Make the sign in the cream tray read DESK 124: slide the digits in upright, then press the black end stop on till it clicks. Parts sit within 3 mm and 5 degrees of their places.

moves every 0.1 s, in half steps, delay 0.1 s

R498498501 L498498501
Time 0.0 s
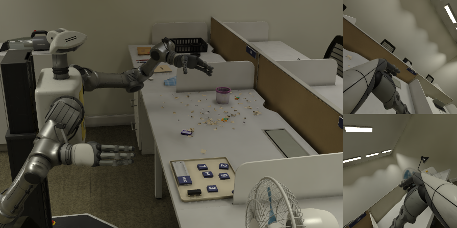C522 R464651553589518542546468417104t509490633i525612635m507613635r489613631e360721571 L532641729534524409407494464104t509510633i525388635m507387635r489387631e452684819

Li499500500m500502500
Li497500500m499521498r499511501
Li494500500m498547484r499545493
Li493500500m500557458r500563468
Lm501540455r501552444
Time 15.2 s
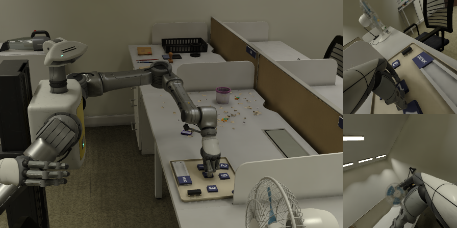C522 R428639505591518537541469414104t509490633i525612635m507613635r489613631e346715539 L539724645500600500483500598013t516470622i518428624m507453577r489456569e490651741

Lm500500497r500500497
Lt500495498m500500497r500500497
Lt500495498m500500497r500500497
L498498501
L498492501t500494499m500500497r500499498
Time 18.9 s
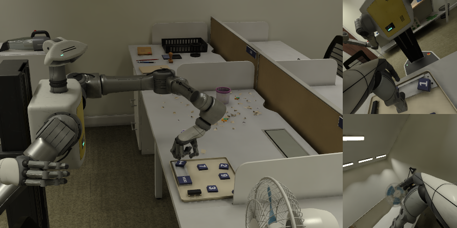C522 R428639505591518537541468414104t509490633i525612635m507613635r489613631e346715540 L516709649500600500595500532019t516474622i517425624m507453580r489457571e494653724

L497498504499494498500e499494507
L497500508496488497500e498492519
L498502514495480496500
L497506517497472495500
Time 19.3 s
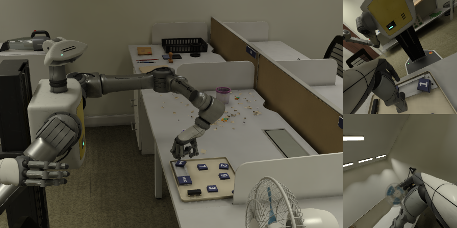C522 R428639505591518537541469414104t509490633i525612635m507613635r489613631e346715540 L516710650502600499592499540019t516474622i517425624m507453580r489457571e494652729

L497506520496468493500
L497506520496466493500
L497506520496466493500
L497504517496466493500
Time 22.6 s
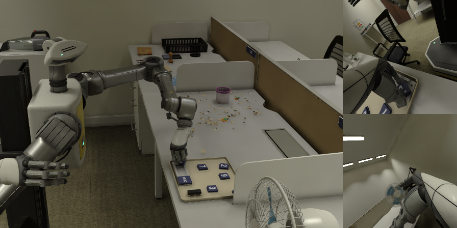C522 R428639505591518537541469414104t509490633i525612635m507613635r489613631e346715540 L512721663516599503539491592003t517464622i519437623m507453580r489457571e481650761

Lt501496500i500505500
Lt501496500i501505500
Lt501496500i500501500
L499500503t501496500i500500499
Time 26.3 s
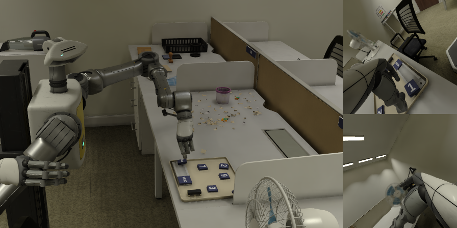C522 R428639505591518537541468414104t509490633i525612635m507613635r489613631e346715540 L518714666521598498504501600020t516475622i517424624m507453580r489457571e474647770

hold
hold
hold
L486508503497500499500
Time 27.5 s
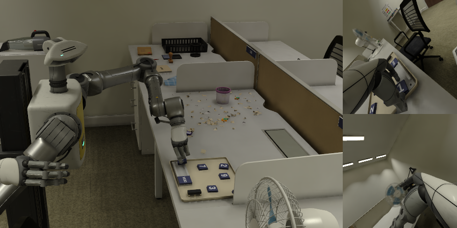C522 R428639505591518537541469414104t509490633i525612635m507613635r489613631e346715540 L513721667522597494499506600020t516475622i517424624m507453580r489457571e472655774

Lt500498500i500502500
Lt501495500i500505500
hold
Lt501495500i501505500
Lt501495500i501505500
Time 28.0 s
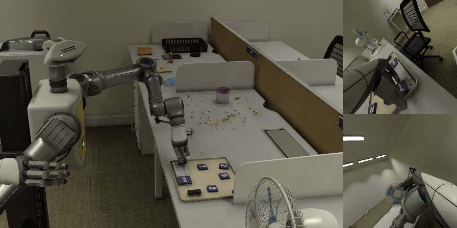C522 R428639505591518537541469414104t509490633i525612635m507613635r489613631e346715540 L513721667522597494499506600014t516471622i518428624m507453580r489457571e472655774

Lt500498499i500503499
Lt500495498i500505497m500500497r500500497
hold
L498500501t501494499i501506498m500500496r500500497
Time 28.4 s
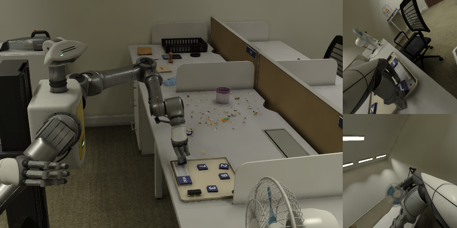C522 R428639505591518537541469414104t509490633i525612635m507613635r489613631e346715540 L513721667522597494499506600014t516471622i518428624m507453578r490457570e472655774

Lm500500497r500500497
Lm500500497r500500497
Lm500500497r500500497
Lm500500497r500500497
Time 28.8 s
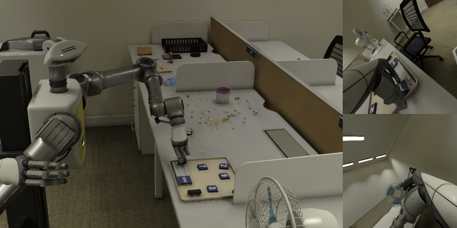C522 R428639505591518537541468414104t509490633i525612635m507613635r489613631e346715540 L513721667522597494499506600014t516471623i518429624m507453574r490457566e472655774

hold
L498494501m500499497r500499498
L498488501
L498482501500506500500e500472500
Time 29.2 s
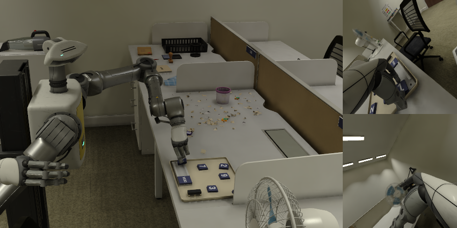C522 R428639505591518537541469414104t509490633i525612635m507613635r489613631e346715540 L513721667522597494499506600014t516470623i518429624m507452570r490456563e472655774

L498480501501514502500r499498499e506460490
L498486501502524504500e511462483
L499492498501532506500e516472478
L498498496502534508500
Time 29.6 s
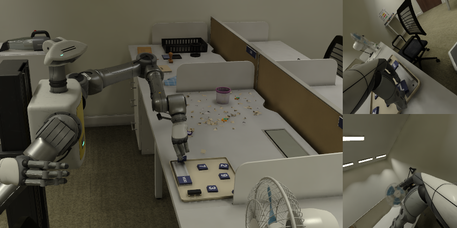C522 R428639505591518537541468414104t509490633i525612635m507613635r489613631e346715540 L513718666520598492512505599014t516470623i518429624m507452570r489454562e473647771

L496496497504536507500
L496498497504536507500
L496498497504536507500
L496498497505536506500
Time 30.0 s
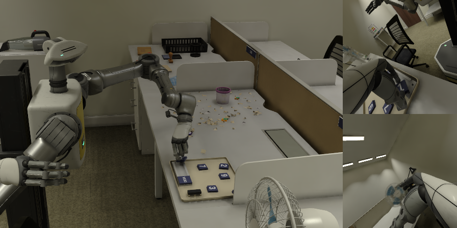C522 R428639505591518537541468414104t509490633i525612635m507613635r489613631e346715540 L513718665512599490538505593014t516470623i518429624m507452570r489454562e478651766

L496498497505536506500e525510465
L498498496505536506500
L498498496507536505500
L496498497507534505500
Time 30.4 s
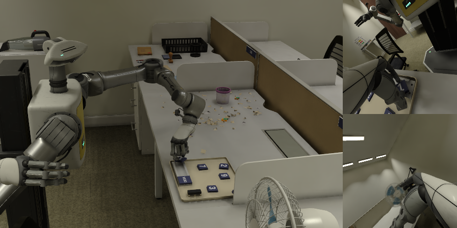C522 R428639505591518537541469414104t509490633i525612635m507613635r489613631e346715540 L512718665506599490561504579014t516470623i518429624m507452570r489454562e483653758

L496498497506534504500
L498498496508536503500
L498500496508536503500e526496449
L498500496508534503500
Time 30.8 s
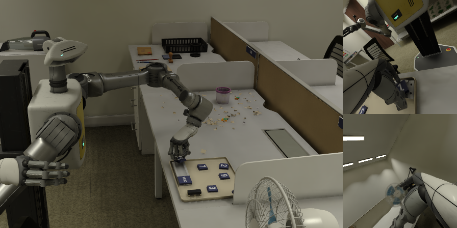C522 R428639505591518537541468414104t509490633i525612635m507613635r489613631e346715540 L512718664501600494580503561014t516470623i518429624m507452570r489454562e487654749

L497498499508534503500
L497498499510536502500
L496498497509536500500
L495500496509534500500
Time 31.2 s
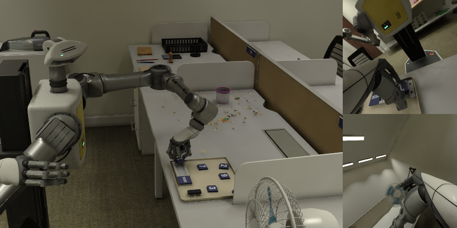C522 R428639505591518537541468414104t509490633i525612635m507613635r489613631e346715540 L511718663499600500593501538014t516470623i518429624m507452570r489454562e491654740

L496500497509532500500
L496502497506524499500e510494466
L497502499504516498500
L498502501502508499500
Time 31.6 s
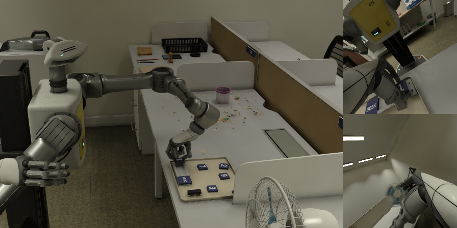C522 R428639505591518537541469414104t509490633i525612635m507613635r489613631e346715540 L511718663499600504598500518014t516470623i518429624m507452570r489454562e493654733

hold
hold
L498498501
L496498502
L495498512503500501500
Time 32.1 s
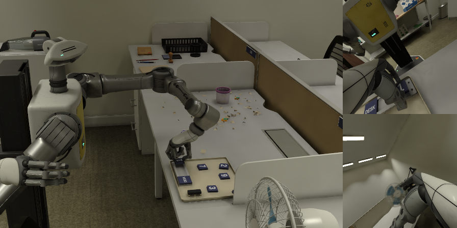C522 R428639505591518537541469414104t509490633i525612635m507613635r489613631e346715540 L511719663500600505599500516014t516470623i518429624m507452570r489454562e493654732

L494500523505498502500
L493502530507498501500
L492502533508500503500
L493500530508500503500
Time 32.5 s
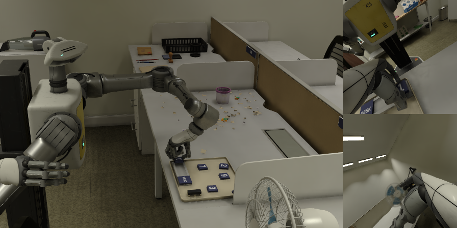C522 R428639505591518537541468414104t509490633i525612635m507613635r489613631e346715540 L510719668499600509599500516014t516470623i518429624m507452570r489454562e492654735

L495502525507500501500
L497508513508500503500
L497514499511500503500
L497512495507500501500e507498478
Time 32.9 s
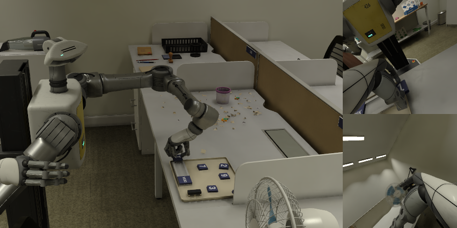C522 R428639506591518537541468414104t509490633i525612635m507613635r489613631e346715540 L509720672497599515599501516014t516470623i518429624m507452570r489454562e492654735

L500506496499500498500
L500504496495500498500
L501504493492500497500
L501504488490500498500
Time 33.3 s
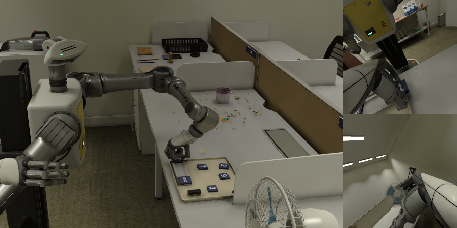C522 R428639506591518537541468414104t509490633i525612635m507613635r489613631e346715540 L509722671497599515599501517014t516471623i518429624m507452570r489454562e492654734

L502504486490500498500t501495499i501504499
L500502491493500499500t500498500i500501500
L498502496t500501500i500499500
hold
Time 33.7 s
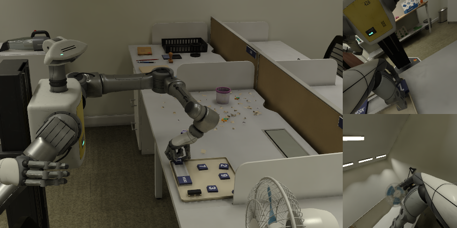C522 R428639505591518537541469414104t509490633i525612635m507613635r489613631e346715540 L510722668498599510599501517014t516471623i518429624m507452570r489454562e492655735

Lt500502500i500498500
hold
Lt499504500i499496500
Li499497500
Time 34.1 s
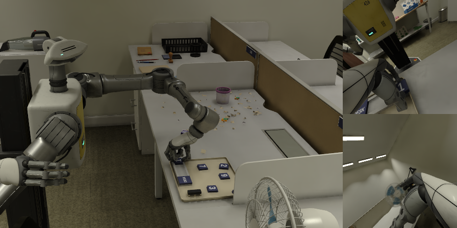C522 R428639505591518537541469414104t509490633i525612635m507613635r489613631e346715540 L510722668498600509599501516017t516473623i518427624m507452570r489454562e492656734

Lt500502500m500500502r500501501
Lm500501506r500502505
L497496504499500498500t500499500m500500506r500501506
L497490511491502491500m500500506r501501506
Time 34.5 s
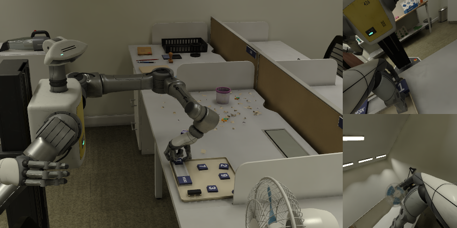C522 R428639505591518537541469414104t509490633i525612635m507613635r489613631e346715540 L510722668498600509599501516021t515475623i517424624m507453574r489455565e492655735

L497484520483504484500m500500505r501501505
L504486534488504481500
L514492540498502479500
L518500531503500479500
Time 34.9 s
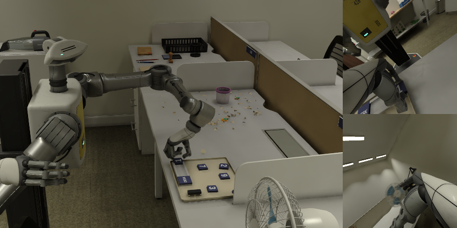C522 R428638506591518537541468414104t509490633i525612635m507613635r489613631e346715540 L511720673509600502599491514020t515475623i517424624m507453580r490457571e489653745

L519504520503500483500
L513506509502500490500
L506504499e502496495
L503502487e504494487
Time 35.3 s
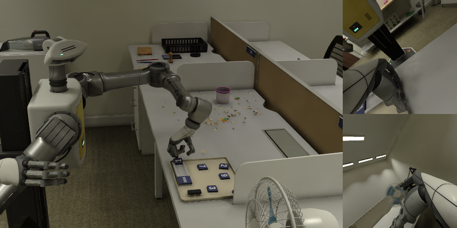C522 R428639505591518537541469414104t509490633i525612635m507613635r489613631e346715540 L515721676519598503597481514020t516475623i517424624m507453580r490457571e488652747

L503498476
L503498467
L505498461
L504500464
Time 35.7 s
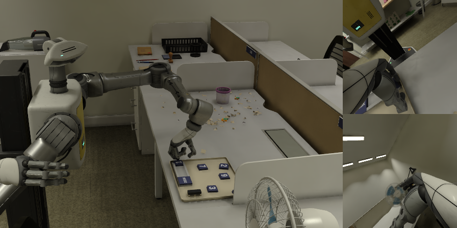C522 R428639505591518537541469414104t509490633i525612635m507613635r489613631e346715539 L516722670519598503597481514020t515475623i517424624m507453580r490457571e490653741

L503498471
L501498484
hold
hold
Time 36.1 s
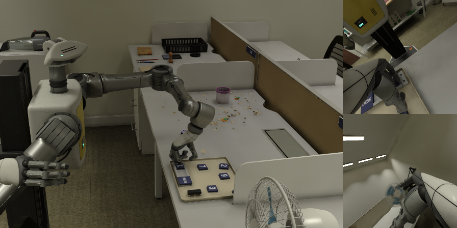C522 R428639505591518537541469414104t509490633i525612635m507613635r489613631e346715540 L517722665519598503597480514020t516475623i517424624m507453580r490457571e492653737

hold
L500498491
L501498479
L503498467
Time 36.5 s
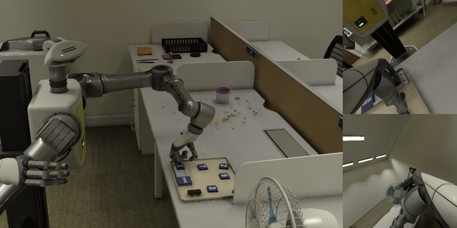C522 R428639506591518537541468414104t509490633i525612635m507613635r489613631e346715540 L517722663519598503597480514020t516475623i517424624m507453580r490457571e492653735

L505498457e511496456
L507498452
L506498454
L506500463
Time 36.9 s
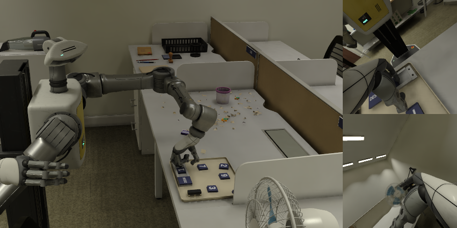C522 R428639505591518537541469414104t509490633i525612635m507613635r489613631e346715540 L519722654519598503597481514020t516475623i517424624m507453580r490457571e494653725

L503498471
L500498482
L500498491
hold
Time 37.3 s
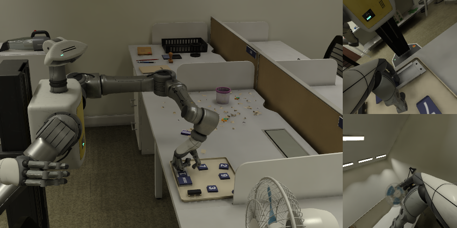C522 R428639505591518537541469414104t509490633i525612635m507613635r489613631e346715540 L519722648519598503597481514020t516475623i517424624m507453580r490457571e495654721

hold
hold
L501490502
L507480505500496500500
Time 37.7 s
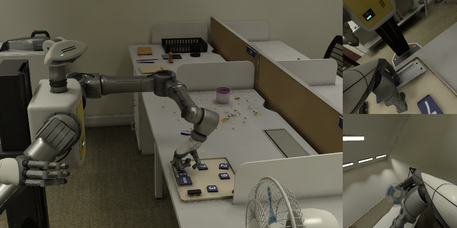C522 R428639505591518537541469414104t509490633i525612635m507613635r489613631e346715540 L520721648519598503597480514020t516475623i517424624m507453580r490457571e495654721

L525474514499490503500
L547472526497482508500
L567474535497476511500e501494488
L582480541497472511500e503498476
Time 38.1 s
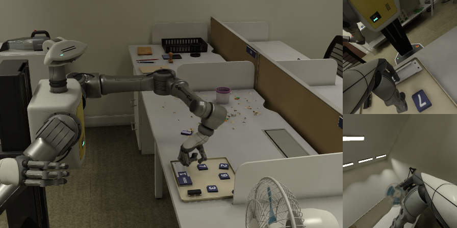C522 R428639505591518537541468414104t509490633i525612635m507613635r489613631e346715540 L529716652514599504595486526020t516475623i517424624m507453580r490457571e495652720

L587490543497470511500e503510462
L585498544496470509500e506516450
L567504535496476506500e503514445
L549504526497482504500
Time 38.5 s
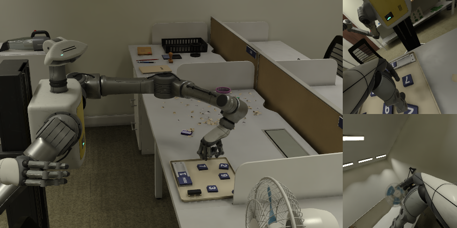C522 R428639505591518537541469414104t509490633i525612635m507613635r489613631e346715540 L547715661504600502589495546020t516475623i517424624m507453580r490457571e495655711

L544502520498484501500
Re501500497 L539500518497488499500e491518395
Re502500499 L517502511500492500500e490530415
Re502500499 L499508507e493528461
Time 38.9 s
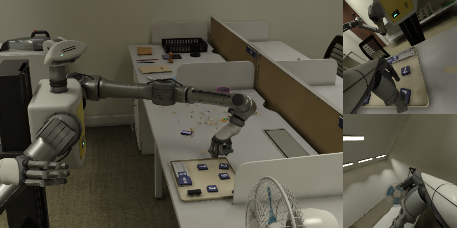C522 R428639505591518537541469414104t509490633i525612635m507613635r489613631e346715540 L554716664502600500584499554020t516475623i517424624m507453580r490457571e494659694

Le498516487
L497500504502500499500
hold
hold
